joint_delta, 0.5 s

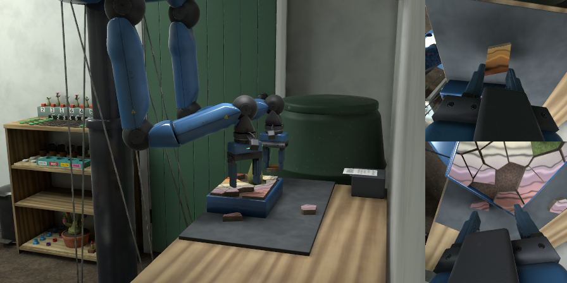R joints -21 -2 112 0 -110 -114, 394 -97 121, 0 0 -100, 71 70 0, 70. L joints 4 -4 108 0 -103 82, 409 241 87, 0 0 -100, 100 -7 1, 44. Torso joints 772. Base. Camera 782 -1490 546, -32 92 -20, 94 33 -1

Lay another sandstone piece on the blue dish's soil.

R571425495498580587500 L439433614500451076490 B500500500
